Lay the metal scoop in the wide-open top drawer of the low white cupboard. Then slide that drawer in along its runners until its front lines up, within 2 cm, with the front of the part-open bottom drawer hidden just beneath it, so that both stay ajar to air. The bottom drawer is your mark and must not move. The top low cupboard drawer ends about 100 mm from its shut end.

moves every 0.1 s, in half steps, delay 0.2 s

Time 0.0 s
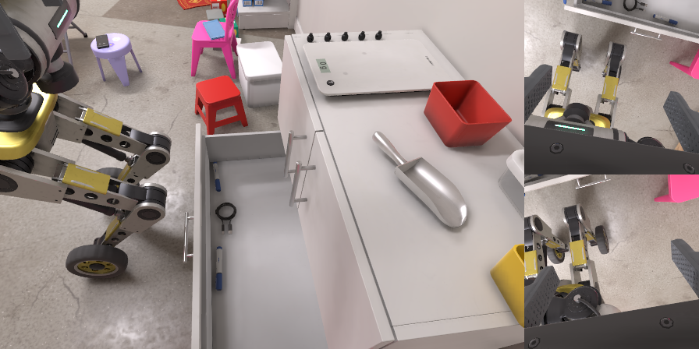C552 R437545339500600500511500401110e381524310 L455538410500600500512500401110e406513454

hold
R506508496502504496500
R513520489506510492496
R525540477509520483500
R536558464513530473496
R544570456516538467500e473580441
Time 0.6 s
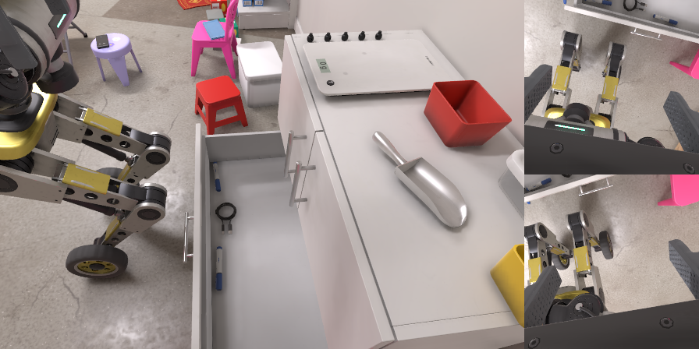C552 R440548337505600503506502400106e381526308 L454538410500600500512500401110e406513454

R549576451520542465497e473594441
R553578449520542463500e475604445
R553574451518540463500e472596461
R556570457516540465496
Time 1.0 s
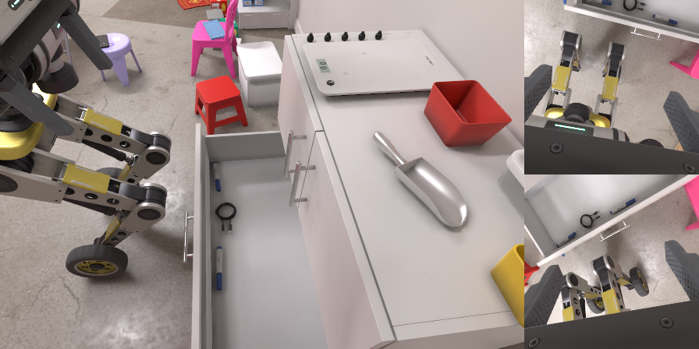C552 R449563328530595511480517404099e376542296 L455538410500600500512500401110e406513454

R564570456518542465500
R574566456518544463496
R582560459518546463500
R591552471516540469497
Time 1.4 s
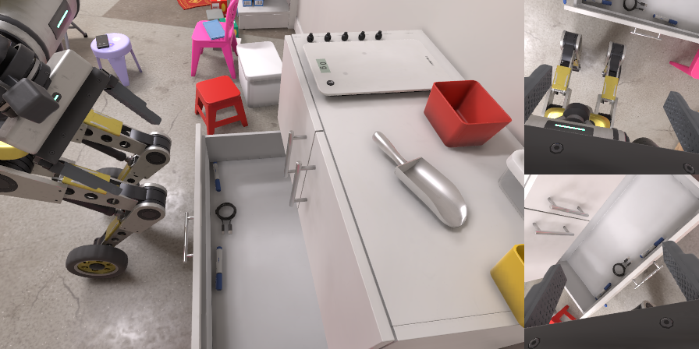C552 R465581317561579509457541420091e367560291 L454538410500600500512500401110e406513454

R595544483511528481500
R600534493506520492496
R604522502504516498500
R605512510504514498497
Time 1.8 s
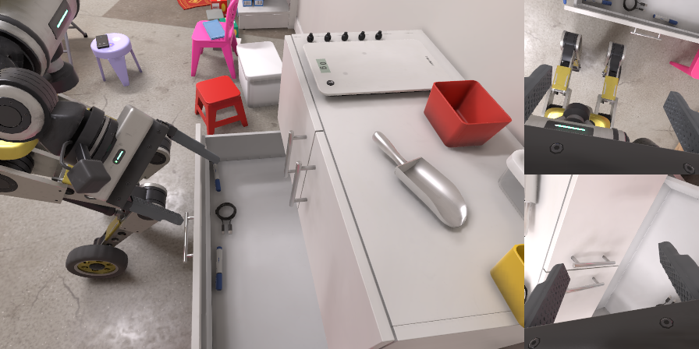C552 R483590314573569501449555434084e373561289 L454538410500600500512500401110e406513454

R601502514504514498500
R597496517504516498496e648610528
R599494521504516500500e643584550
R602490526504516500497e632550563
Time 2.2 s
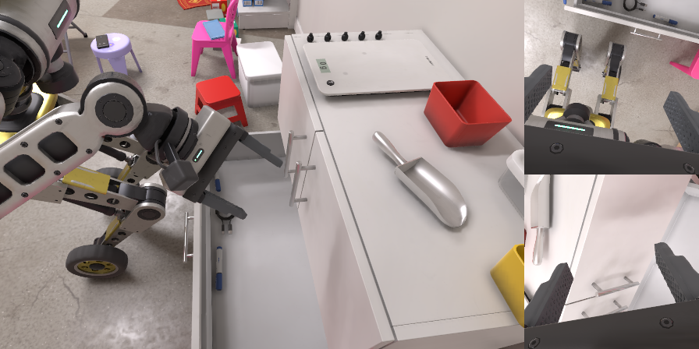C552 R505592317574568497444558441077e402578286 L454538410500600500512500401110e406513454

R604492528504516500500e616530570
R604492526504514500496
R602492526504514500500
R598492525504516498497
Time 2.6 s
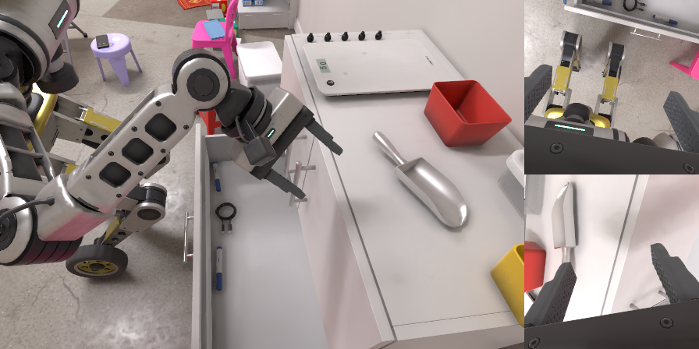C552 R527589324573567491438560449070e430591299 L455538410500600500512500401110e406513454

R591494523504514498500
R579498518504512500500
R559500511504510500500
R536502506502506500500
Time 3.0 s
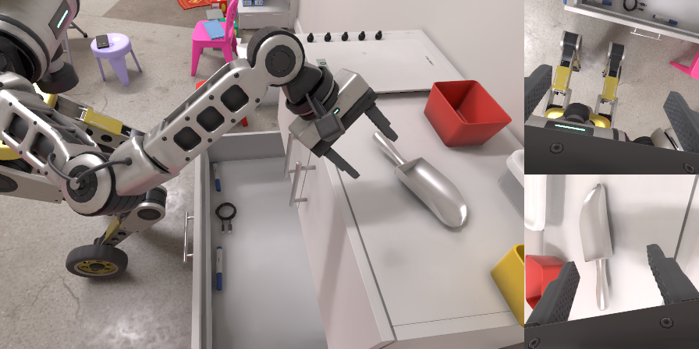C552 R548587330573567486435563457067e448588316 L455538410500600500512500401110e406513454

R516504499
hold
hold
hold
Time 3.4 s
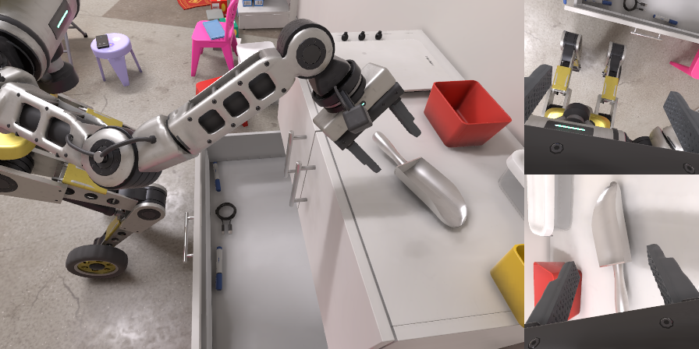C552 R555587332573567485433563460067e453584324 L455538410500600500512500401110e406513454

hold
hold
R500502498
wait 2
R508512498500500500483
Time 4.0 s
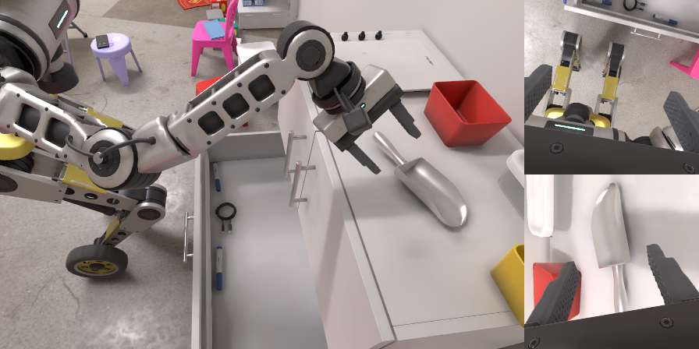C552 R555587331573567485433563460067e453585324 L455538410500600500512500401110e406513454

R518526495500500500468
R526538495
R530544494
R532546494
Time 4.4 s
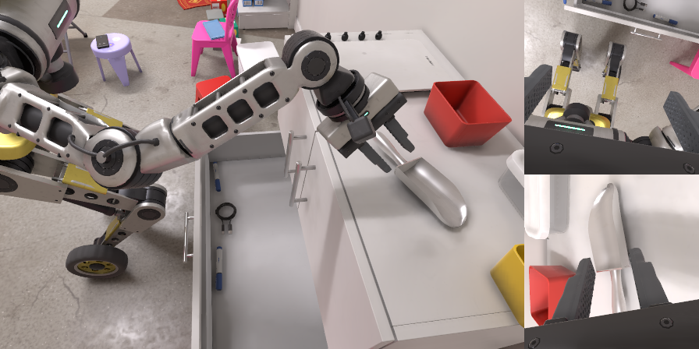C552 R557591331572567485433563460035e454585325 L455538410500600500512500401110e406513454

R532542494
R526534493
R520526495500500500500
R516522497
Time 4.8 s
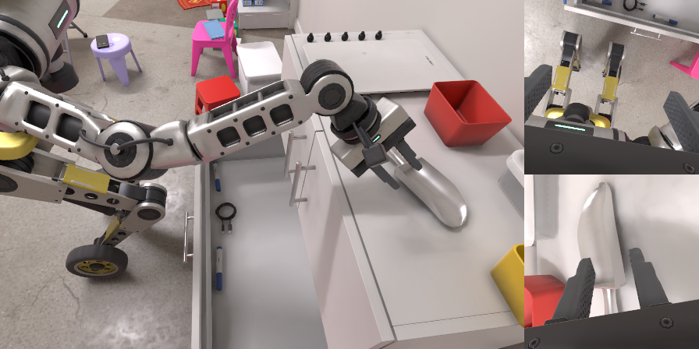C552 R564600329572567485433563460035e456586329 L455538410500600500512500401110e406513454

R514518497
R508510498
hold
R500500500
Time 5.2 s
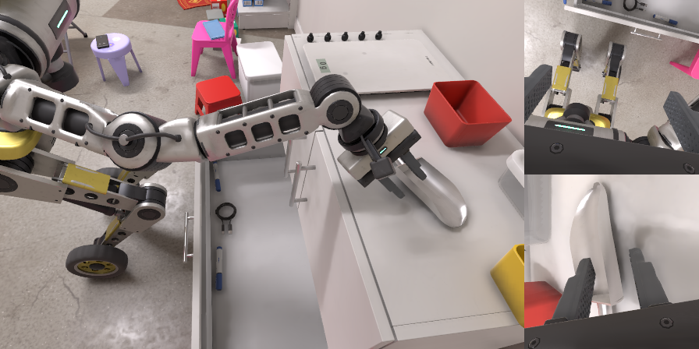C552 R567605329572567485433563460035e458585334 L455538410500600500512500401110e406513454

R500500500500502500465
hold
hold
hold
hold
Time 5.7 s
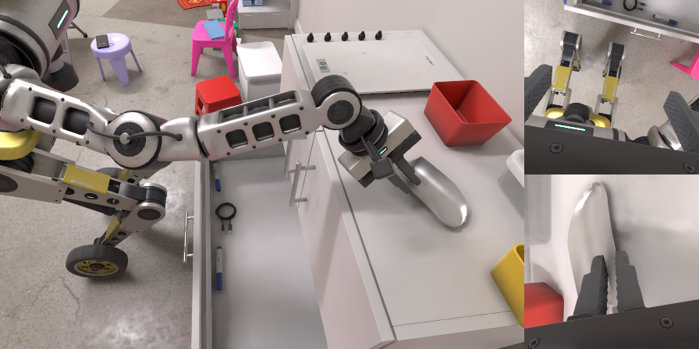C552 R567605329572567484433563461003e458585334 L455538410500600500512500401110e406513454

hold
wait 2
R502496502
hold
hold
